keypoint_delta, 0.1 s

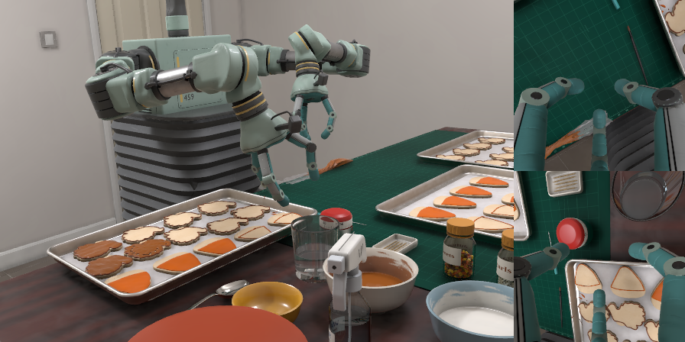R 44 270 905, 38 92 2, -91 38 -18, 81, tips 0 -49 146, 42 24 147, -42 24 147. L 123 246 1269, 0 93 -37, -68 -27 -68, 44, tips 0 30 146, 26 -15 147, -26 -15 146. Camera 397, -1 25 97, 100 6 0

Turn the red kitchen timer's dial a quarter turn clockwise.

R561497520501502496489502511t500500500i501501500m499500500 L517490525499502501506501508t500500500i501500500m499500500
